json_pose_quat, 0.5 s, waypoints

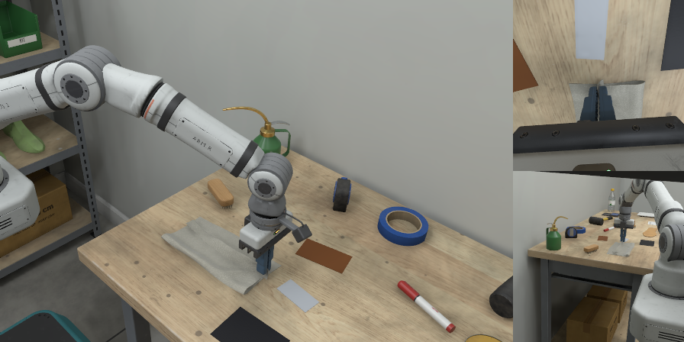R 364 -643 26, -1 0 -100, -100 -4 1, 3. Camera -229 -1118 781, 63 54 -57, 67 -74 4
{"arm": {"position": [0.364, -0.643, 0.026], "rotation": [0.002, 0.722, -0.692, -0.002], "gripper": 0.003}}

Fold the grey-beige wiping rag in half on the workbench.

{"arm": {"position": [0.364, -0.643, 0.027], "gripper": 0.016}}
